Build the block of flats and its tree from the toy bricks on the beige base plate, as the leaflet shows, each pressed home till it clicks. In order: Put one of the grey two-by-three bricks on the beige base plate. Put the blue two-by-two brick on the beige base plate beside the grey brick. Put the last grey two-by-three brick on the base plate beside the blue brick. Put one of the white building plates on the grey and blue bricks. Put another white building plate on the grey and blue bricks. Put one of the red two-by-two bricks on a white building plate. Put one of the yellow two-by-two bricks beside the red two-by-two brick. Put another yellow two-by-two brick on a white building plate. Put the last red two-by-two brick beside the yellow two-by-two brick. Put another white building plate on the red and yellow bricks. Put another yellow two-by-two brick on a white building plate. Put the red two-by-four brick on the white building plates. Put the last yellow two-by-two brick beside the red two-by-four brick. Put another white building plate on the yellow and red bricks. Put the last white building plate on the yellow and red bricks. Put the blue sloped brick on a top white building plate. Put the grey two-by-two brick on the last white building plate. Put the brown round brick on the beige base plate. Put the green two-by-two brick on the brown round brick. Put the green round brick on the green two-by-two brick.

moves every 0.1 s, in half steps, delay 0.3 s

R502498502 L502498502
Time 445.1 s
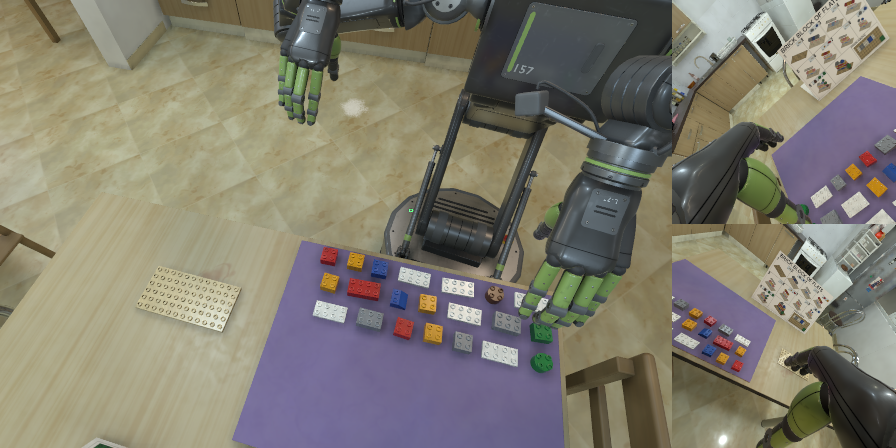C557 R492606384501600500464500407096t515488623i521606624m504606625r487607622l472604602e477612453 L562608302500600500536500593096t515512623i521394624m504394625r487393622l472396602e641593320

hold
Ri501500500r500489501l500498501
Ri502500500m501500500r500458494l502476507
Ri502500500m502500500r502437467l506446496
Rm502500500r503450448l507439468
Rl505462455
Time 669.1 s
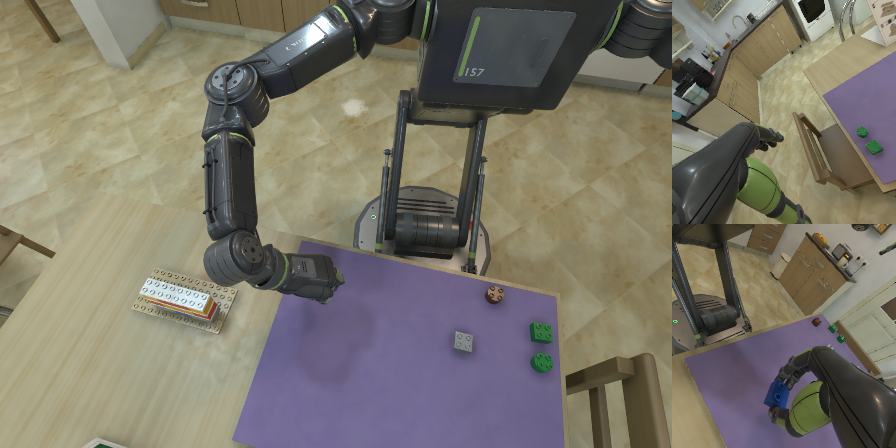C557 R487663319501600499598500518026t515526624i524567625m506567625r490543556l478541551e456607385 L637608312500600500511500599096t515512623i521394624m504394625r487393622l472396602e698593372

R456488501498536500500e481486530
R456488499498536500500t503527491
R456488501500536500500
R458488501500536500500
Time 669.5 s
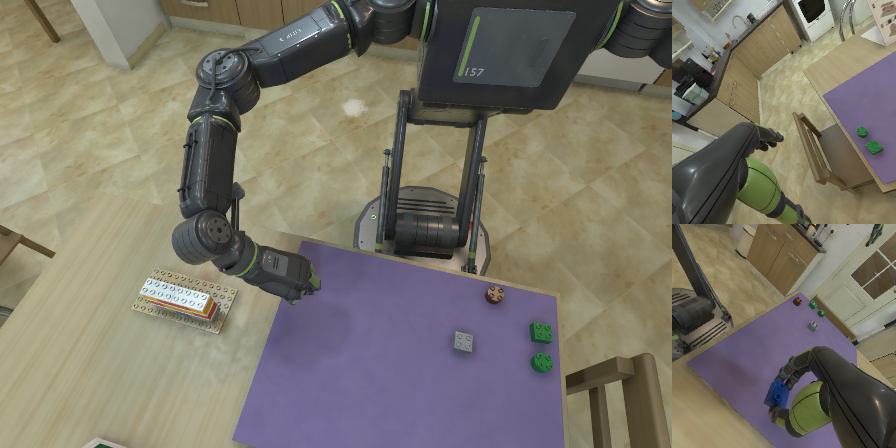C557 R477661319501600499599499489026t515526624i524567625m506567625r490543556l478541551e452605392 L637607312500600500511500599096t515512623i521394624m504394625r487393622l472396602e698593372

R458488501498538500500
R456488501498538500500
R456488501500536500500
R458488501500536500500
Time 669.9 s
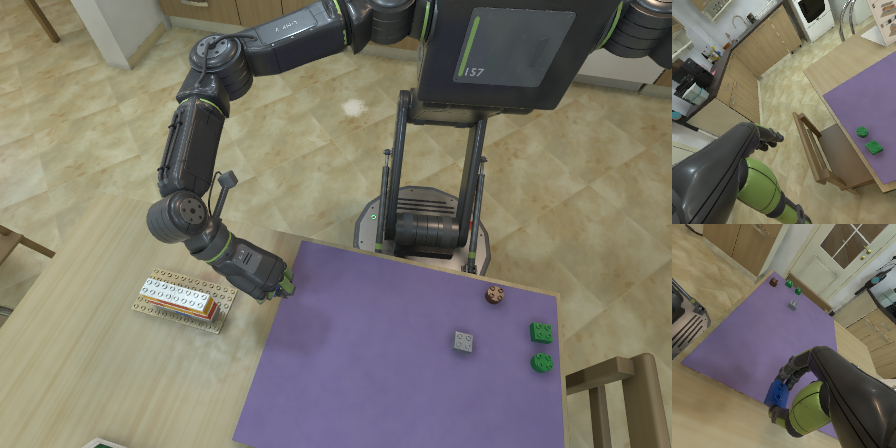C557 R467659319501600498593499462026t515526624i524567625m506567625r490543556l478541551e448603399 L637607312500600500511500599096t515512623i521394624m504394625r487393622l472396602e698593372

R456488499498536500500
R456488499498536500500
R456488501500536502500t503526491
R458488501500536502500
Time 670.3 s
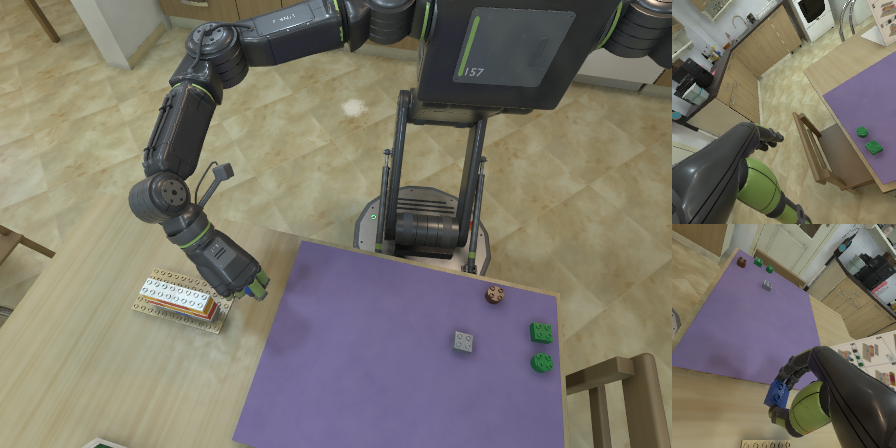C557 R457657319501600498578498438026t515526624i524567625m506567625r490543556l478541551e446601405 L637607312500600500511500599096t515512623i521394624m504394625r487393622l472396602e698593372

R458488499498538500500
R456486501498538500500
R456486501500536500500
R458488499500536502500
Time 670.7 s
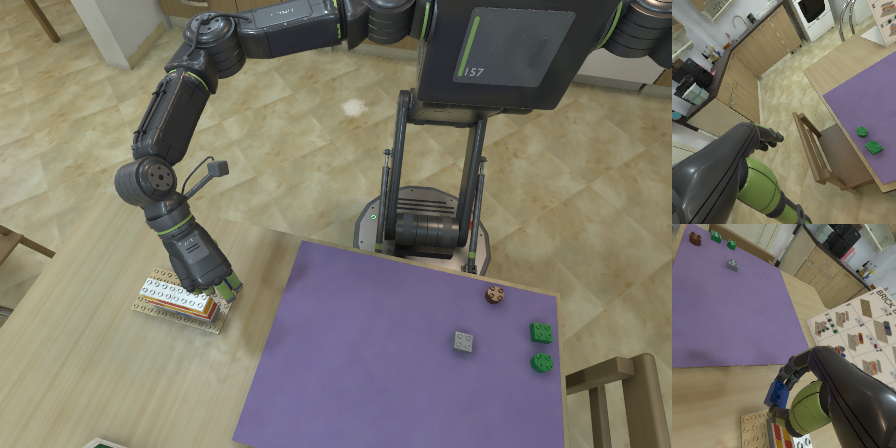C557 R447655319501600498558498419026t515526624i524567625m506567625r490543556l478541551e445600410 L637607312500600500511500599096t515512623i521394624m504394625r487393622l472396602e698593372

R458488499500536502500
R458488501498536500500
R456488501498538500500
R456486501500538502500e496486504
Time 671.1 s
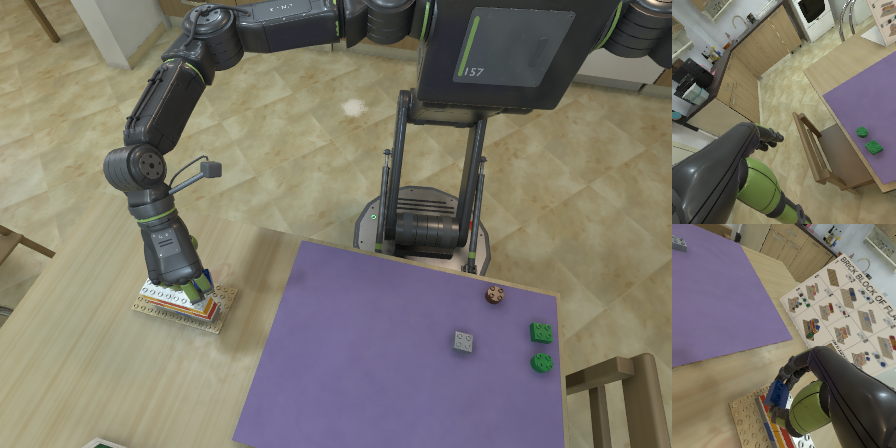C557 R436652318501600498533498406026t515526624i524567625m506567625r490543556l478541551e444598414 L637607312500600500511500599096t515512623i521394624m504394625r487393622l472396602e698593372

R456486499500536502500
R456490499500536500500
R460500501500536500500
R468510502498532502500
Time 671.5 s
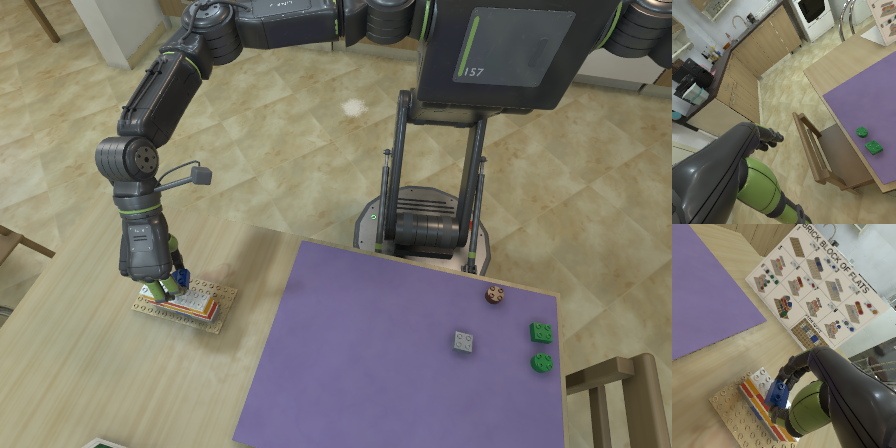C557 R427650318500600497505497400026t515526624i524567625m506567625r490543556l478541551e444597415 L637607312500600500511500599096t515512623i521394624m504394625r487393622l472396602e698593372

R480520502498524502500
R490518501500512502500
R498510502500504500500
R502502502
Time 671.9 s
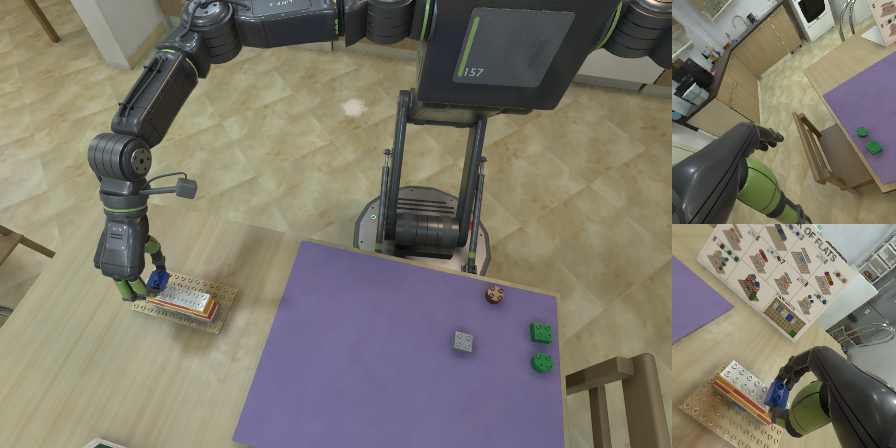C557 R417651318500600497479497402026t515526624i524567625m506567625r490543556l478541551e444596415 L637607312500600500511500599096t515512623i521394624m504394625r487393622l472396602e698593372

hold
hold
hold
hold
